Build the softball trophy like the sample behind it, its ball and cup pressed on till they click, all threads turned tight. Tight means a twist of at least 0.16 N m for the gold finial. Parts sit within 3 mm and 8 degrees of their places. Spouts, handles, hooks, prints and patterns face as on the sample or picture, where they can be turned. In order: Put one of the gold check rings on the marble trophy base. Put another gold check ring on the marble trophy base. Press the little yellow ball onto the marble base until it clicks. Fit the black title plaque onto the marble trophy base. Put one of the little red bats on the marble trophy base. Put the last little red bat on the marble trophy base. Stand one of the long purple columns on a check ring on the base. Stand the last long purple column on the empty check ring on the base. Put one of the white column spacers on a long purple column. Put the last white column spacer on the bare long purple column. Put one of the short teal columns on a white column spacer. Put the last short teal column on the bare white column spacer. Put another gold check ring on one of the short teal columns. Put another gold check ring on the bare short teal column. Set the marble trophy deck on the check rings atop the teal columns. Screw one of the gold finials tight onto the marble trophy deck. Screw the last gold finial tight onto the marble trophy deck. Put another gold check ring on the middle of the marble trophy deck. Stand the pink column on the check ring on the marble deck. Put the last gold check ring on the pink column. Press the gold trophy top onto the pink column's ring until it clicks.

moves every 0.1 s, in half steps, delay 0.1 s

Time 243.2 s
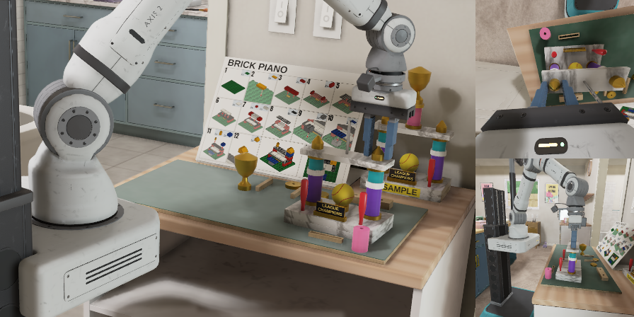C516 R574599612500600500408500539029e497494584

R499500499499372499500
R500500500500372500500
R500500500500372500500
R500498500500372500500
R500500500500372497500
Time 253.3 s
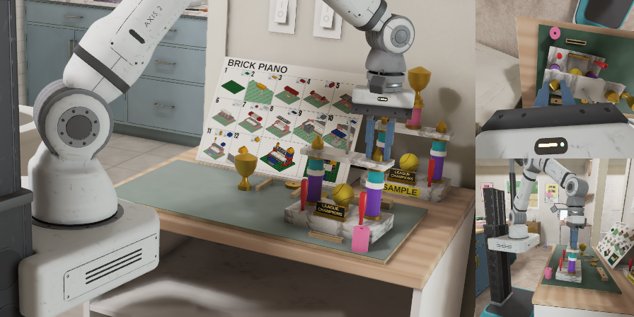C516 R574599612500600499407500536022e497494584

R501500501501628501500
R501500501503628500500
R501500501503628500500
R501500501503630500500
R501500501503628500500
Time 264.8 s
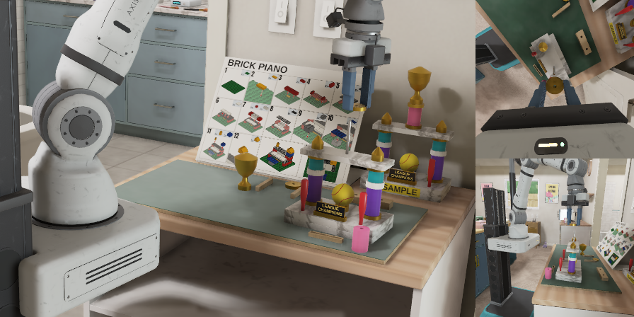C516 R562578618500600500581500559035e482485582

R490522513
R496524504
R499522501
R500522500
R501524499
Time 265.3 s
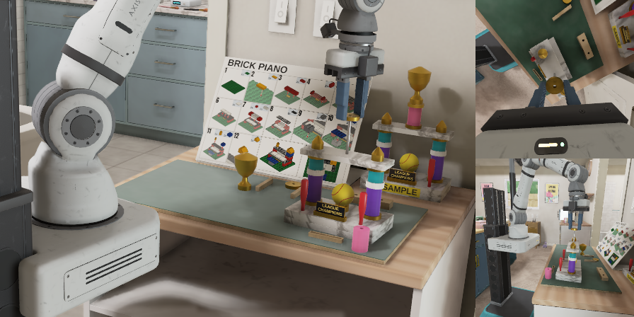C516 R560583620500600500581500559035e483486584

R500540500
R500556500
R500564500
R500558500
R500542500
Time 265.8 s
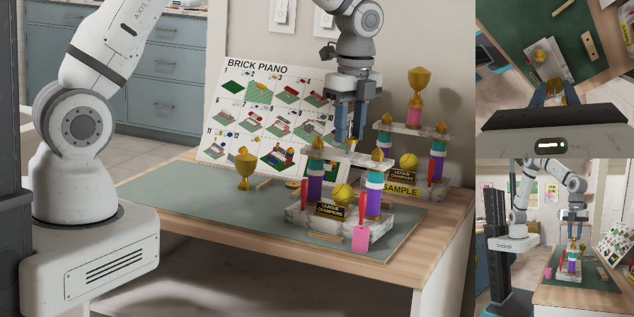C516 R561595620500600500581500559035e487488586

R500526500
hold
hold
hold
R500500500500500500512
hold
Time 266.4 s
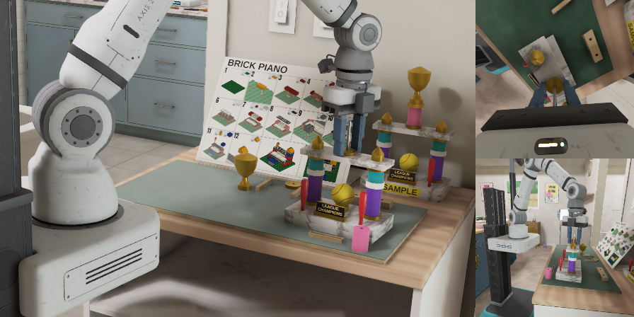C516 R560600620500600500581500559035e489490587

hold
hold
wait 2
R500486500
R500470500
R500444500
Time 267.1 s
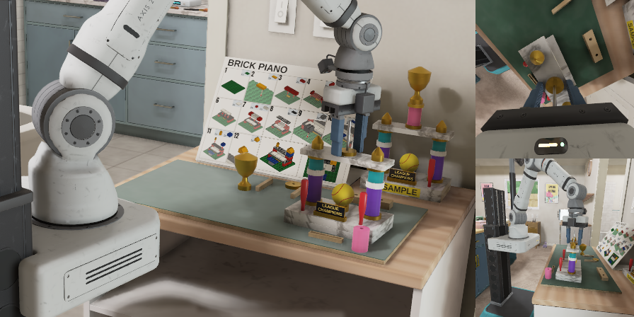C516 R561600620500600500581500559047e489490587

R499426499
R500422500
R500436497
R501460490
R502482477499502501500
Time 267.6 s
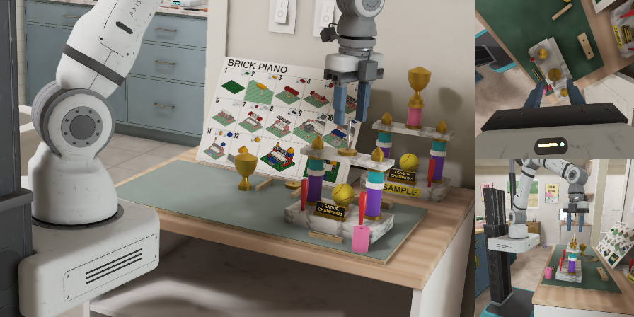C516 R561584620500600500581500559047e483486584

R507506455500506500500
R510530435500512500500
R512552420500520500500
R512568418499524501500
R512580420500528500500
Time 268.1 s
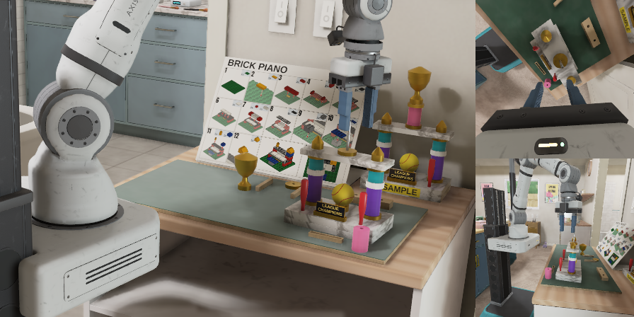C516 R562586608500600500585500552047e484485579

R512586426499528499500
R508590436499528499500
R507594449500526500500
R506586464500520500500
R504574476500512500500
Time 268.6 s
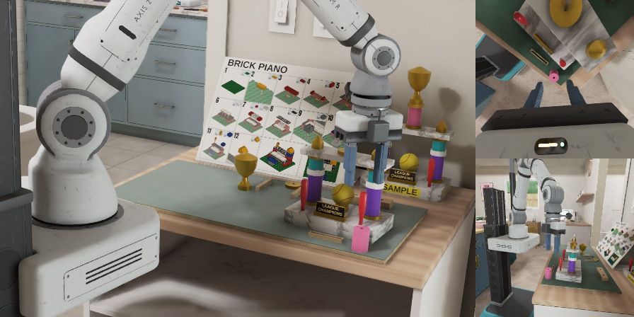C516 R565608591500600500595500531047e494490575

R501552490499506499500
R500532497
R500514500
hold
hold
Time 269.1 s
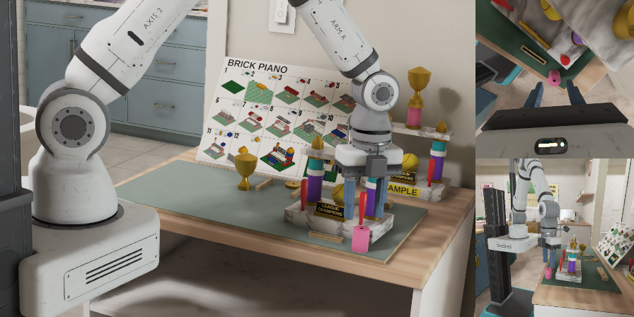C516 R565621587500600500597500525047e500495575

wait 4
R499512499500500500497
R499526499
R499540499
R500544500
R500536500
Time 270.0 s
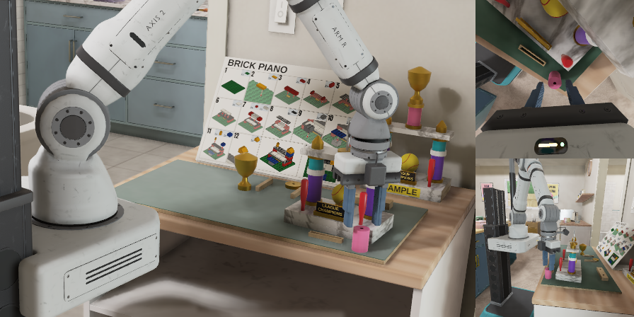C516 R565625587500600500597500525044e503497576

R500524500
R500510500
hold
hold
hold
R500498500500500500480
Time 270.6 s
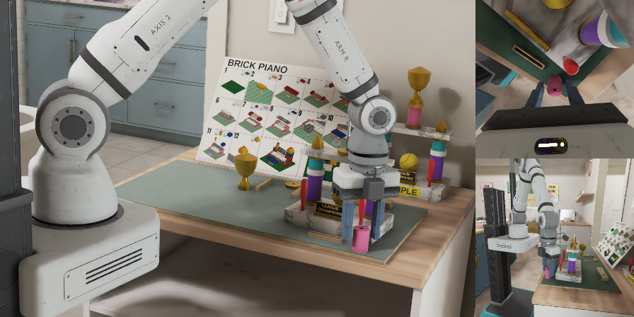C516 R565631587500600500597500525044e506500576

hold
hold
R500500500
hold
hold
hold
R500500500500500500494
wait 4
R500488500
R499472501
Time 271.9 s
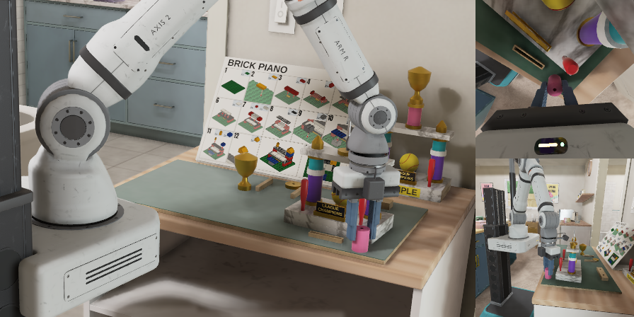C516 R565631587500600500597500525028e506500576

R499444504
R499422510
R498404520
R495398528
R494396536
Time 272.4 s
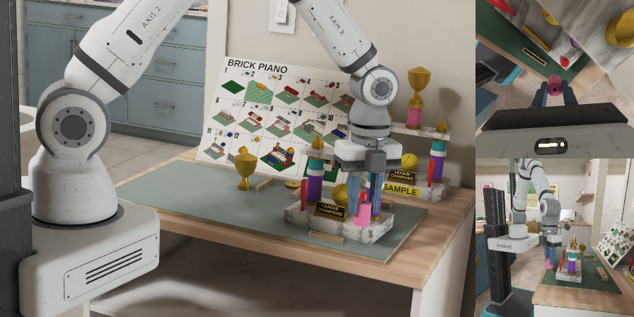C516 R565616589500600500597500525028e497493576

R494398541501502501500
R494400547
R493402551
R492404555
R492408558
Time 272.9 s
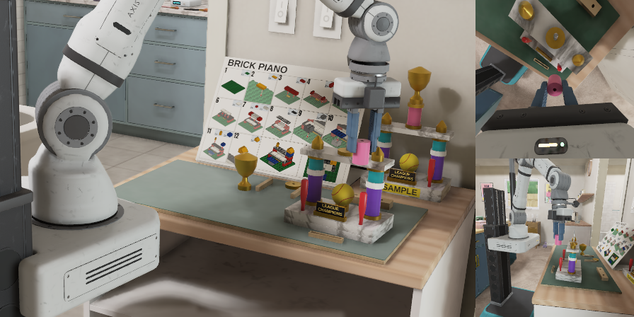C516 R563590600500600500597500524028e485485577

R492420558
R493434557
R494454547
R495474537
R498494523
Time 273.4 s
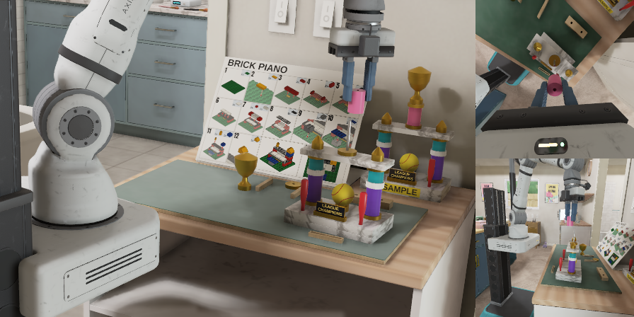C516 R562571614500600500597500524028e479483580

R499506513
R499508504
hold
hold
hold
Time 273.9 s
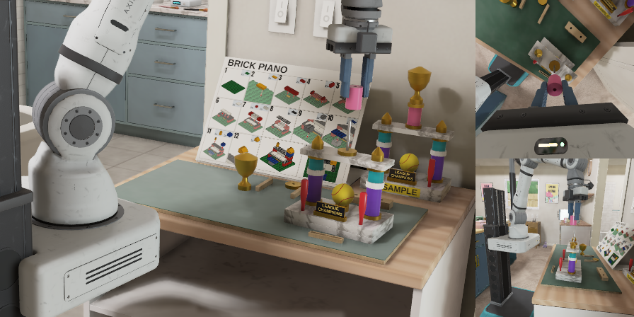C516 R561571617500600500597500524028e480484581

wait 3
R499508507
R498516514
R499524516
R499524510
R500522503
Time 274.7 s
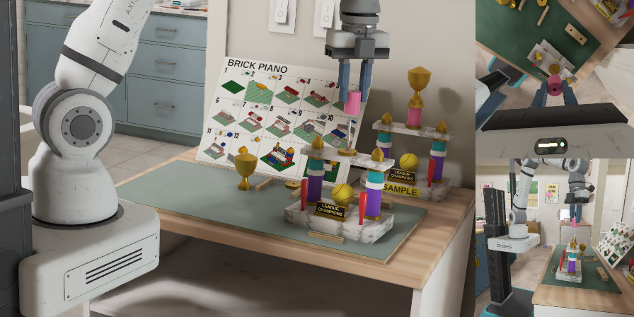C516 R561575620500600500597500524028e481484582

R500520500
R500520500
R499524499
R500538500
R500552500
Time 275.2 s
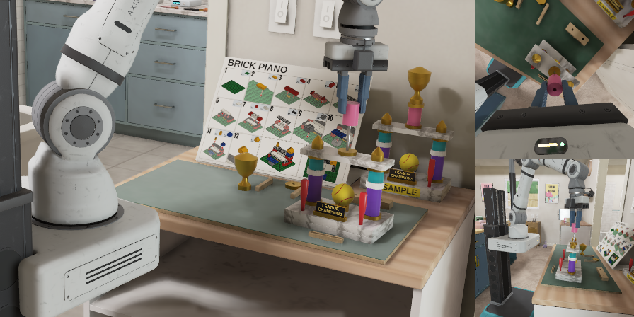C516 R561581620500600500597500524028e482485583

R500556500
R500548500
R500534500
R500520500
R500508500
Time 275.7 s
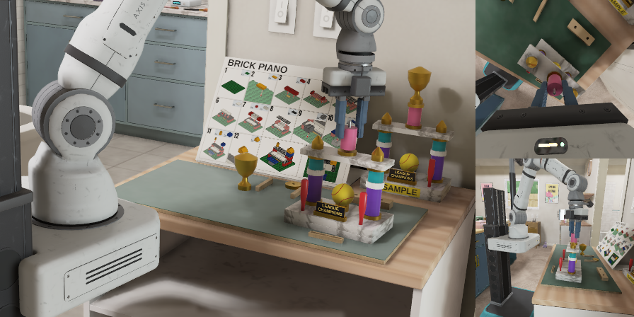C516 R561592620500600500597500524028e486488585

hold
hold
R500500500500500500511
hold
hold
hold
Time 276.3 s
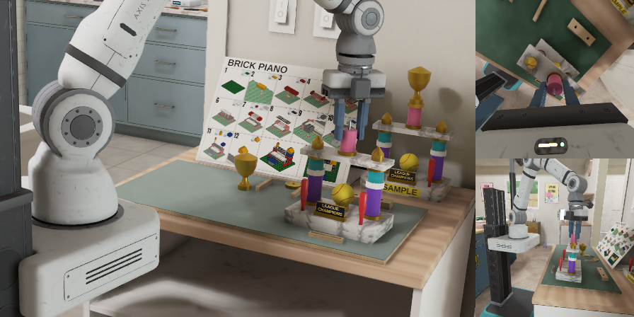C516 R561593620500600500597500524037e487488585

hold
hold
R500486500500500500512
R500472500
R500452500
R500444500
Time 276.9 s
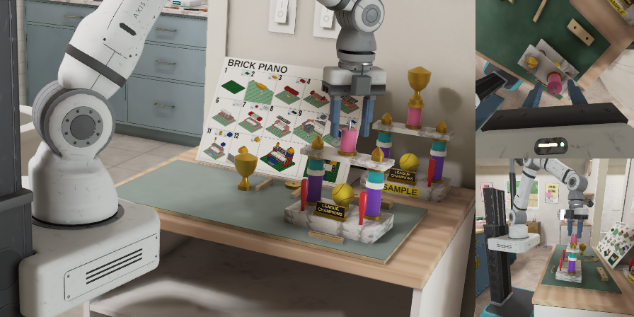C516 R561591620500600500597500524051e486488585

R497452506
R493472516
R484494540500496500500
R476514563500490500500
R468532583500480500500
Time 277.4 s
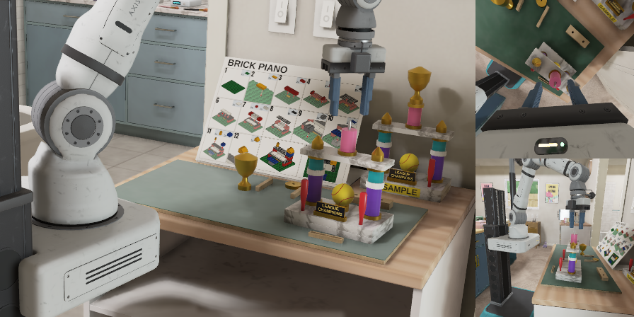C516 R560581624500600500597500525051e482486585

R464544593500472500500
R462554596500468500500
R463560594500466500500
R466564591501466501500
R467568587501466501500
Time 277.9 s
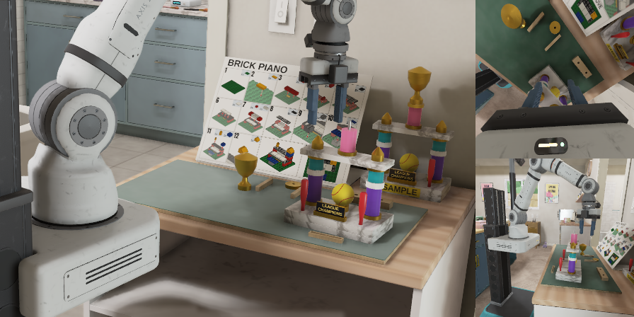C516 R551593646500600499589500546051e484490597

R468574583500466500500
R470580579501464499500
R474586571501466499500
R476590560501470501500
R483584544501478501500
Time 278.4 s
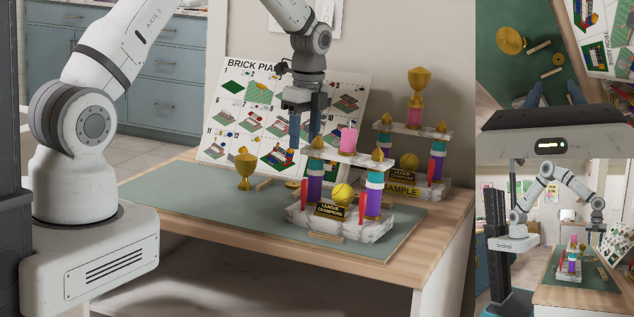C516 R543612667500600500571500571051e488501612

R489572529500486500500
R495552511
R496534504501498499500
R499516501
hold
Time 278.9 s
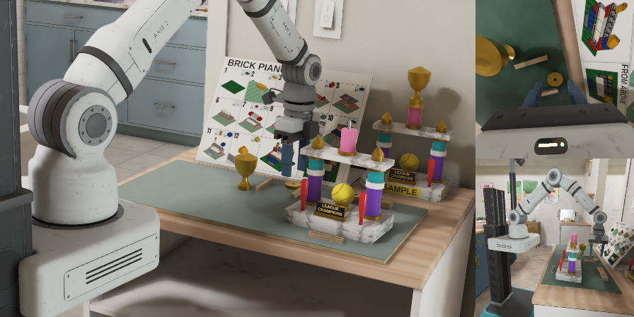C516 R541629674500600500562500578051e492510621

hold
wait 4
R500508500
R501516501
R501526501
R501528499
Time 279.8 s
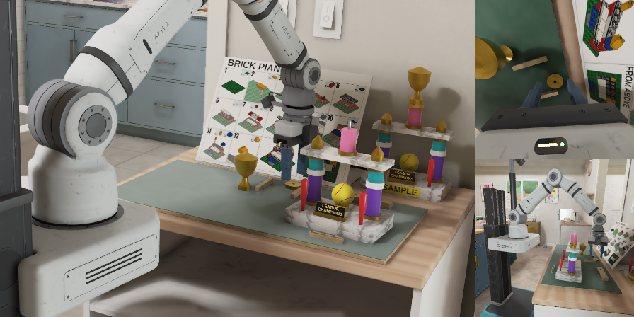C516 R541631674500600500562500578051e492511621

R500524497
R500516500
hold
hold
hold
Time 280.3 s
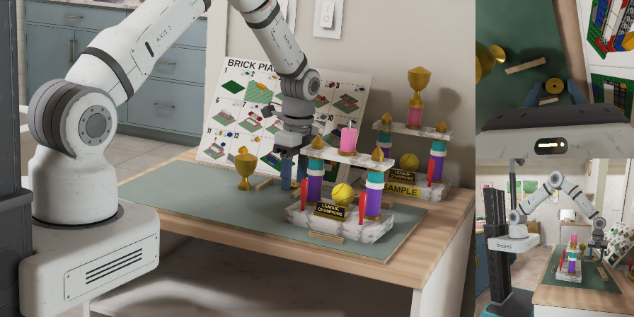C516 R541636674500600500562500578051e494514623

hold
hold
R500500500500500500480
hold
hold
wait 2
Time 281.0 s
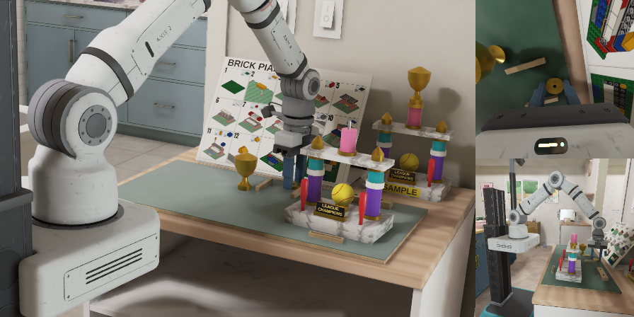C516 R541636674500600500562500578035e494514623

hold
R499500499500500500496
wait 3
R500486500
R501468499
R503438494
R505414486
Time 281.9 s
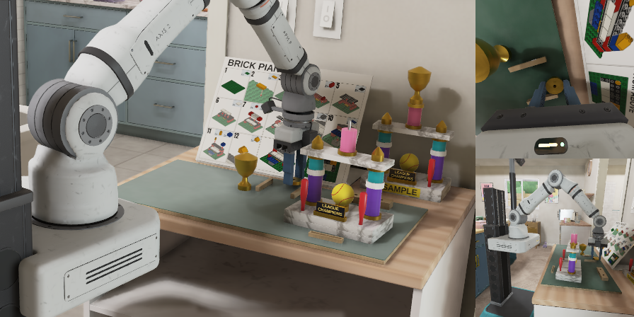C516 R541632674500600500562500578034e493512622

R512400470
R519398454
R525404438
R529408431
R530414424
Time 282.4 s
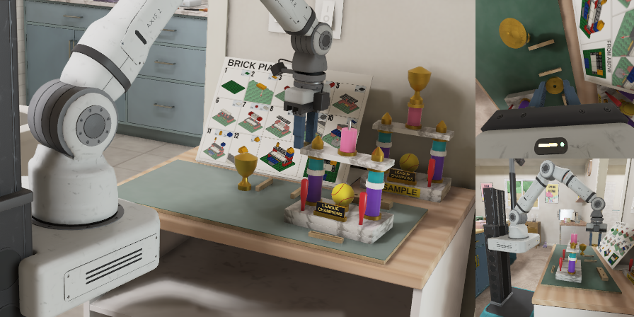C516 R545608663500600501562499578034e488500610

R533418421
R533424418
R536428416
R536432413
R537436411499502501500
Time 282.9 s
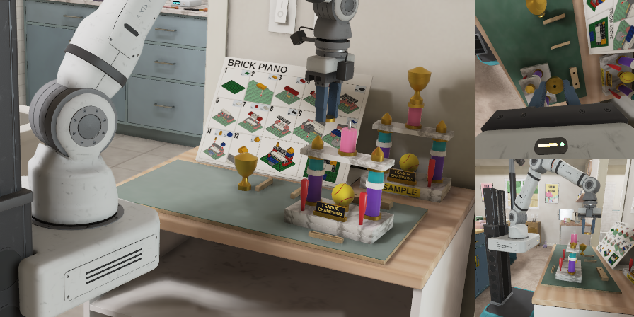C516 R553588643500600501562500578034e484490596

R539442410
R537450411
R532466423499500499500
R525482438
R517498461
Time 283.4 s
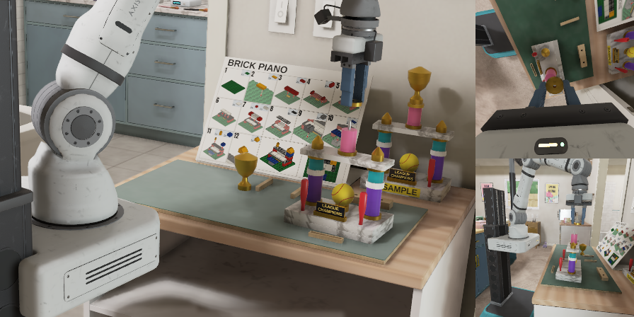C516 R562576622500600500563500578034e482486584

R511508480
R504510493
hold
hold
hold
hold
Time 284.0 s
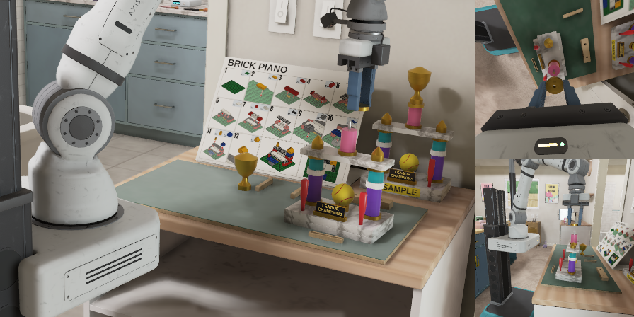C516 R564577618500600500563500578034e483486583

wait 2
R489506506
R482512513
R482520513
R487524507
R494526503
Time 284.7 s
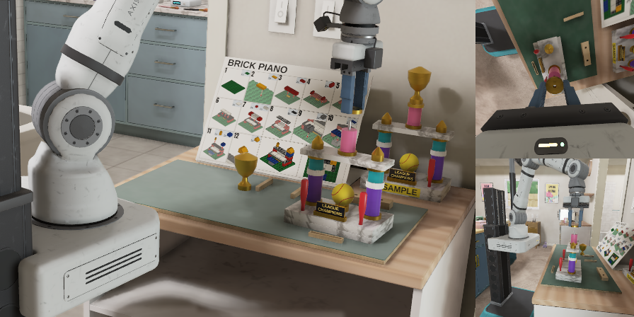C516 R561580620500600500563500578034e482485583

R499522501
R500522500
R500524500
R500524500
R500520500
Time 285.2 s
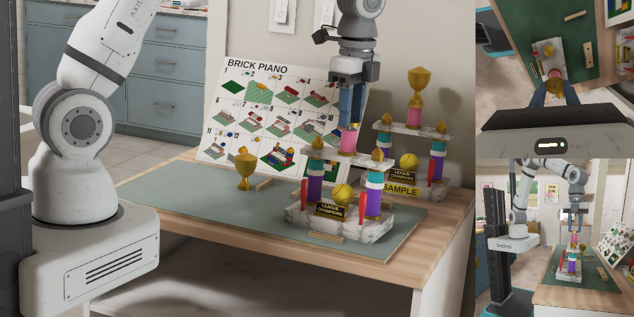C516 R561586620500600500563500578034e484486584

hold
hold
hold
R500502500500500500513
hold
hold
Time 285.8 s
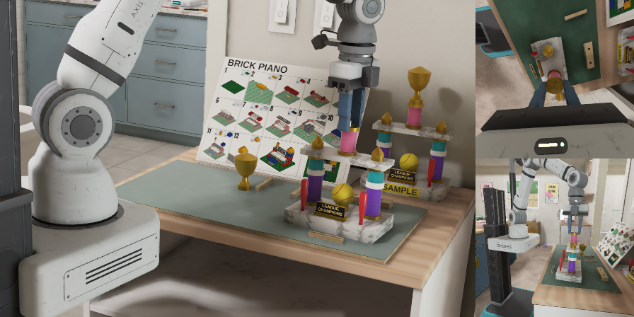C516 R561588620500600500563500578037e485487585

hold
hold
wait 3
R499486499500500500518
R499474499
R499464501
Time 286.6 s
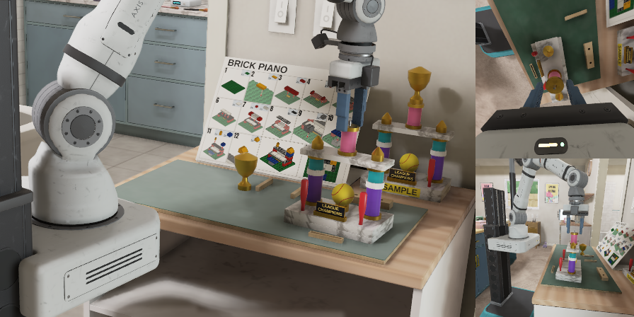C516 R561587620500600500563500578047e485487585

R496468504
R484480517
R468496531
R448516550
R434532564
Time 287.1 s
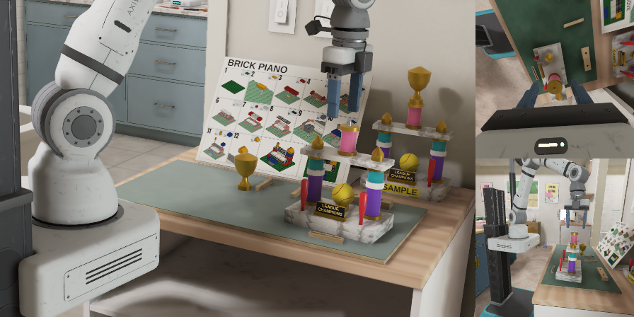C516 R556582624500600500563500578065e481485584

R424542571
R426544573
R426546573
R426548573
R424550571501498501500
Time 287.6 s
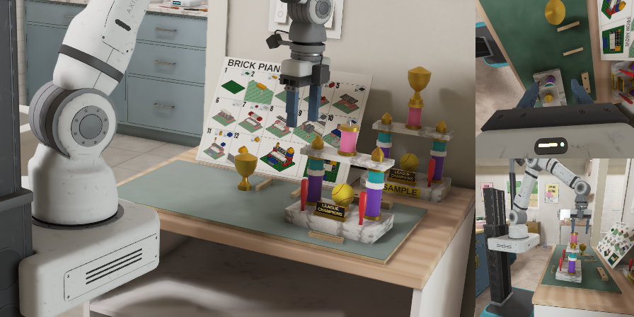C516 R538593643500600499563500578065e476485592

R426552570
R427552569
R430550568
R438544560
R449536548
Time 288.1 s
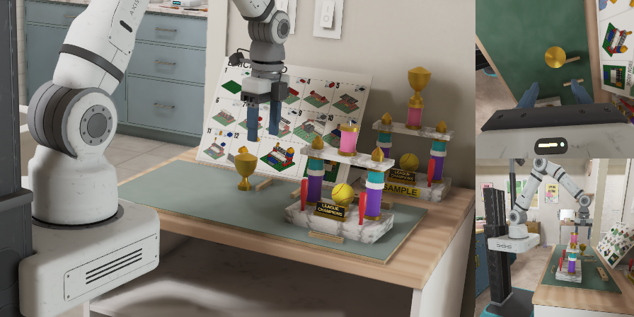C516 R520606660500600500562500578065e473488603

R466524533
R478514520
R490506510
hold
R500500500
